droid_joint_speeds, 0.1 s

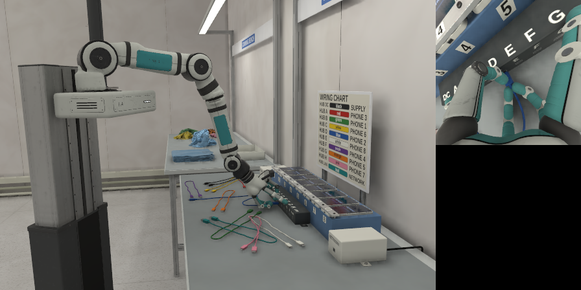R joints -43 88 76 -151 29 -11, 585 412 873, 63 27 -73, -67 -29 -68, 14, tips 0 -14 133, 113 -36 129, 8 12 133, -9 13 133, -113 -36 129. Torso joints 994. Base. Camera 787 -1092 1366, -28 95 -16, 96 28 -3

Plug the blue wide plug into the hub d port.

[0.01, 0.03, -0.08, 0.03, -0.05, -0.05, 1.00, 0.000, 0.000, 0.000, 0.000, 0.000, 0.000, 0.000, 0.000, 0.000, 0.000, 0.000, 0.000, 0.000, 0.000, 0.000, 0.000, 0.000, 0.000, 0.00]
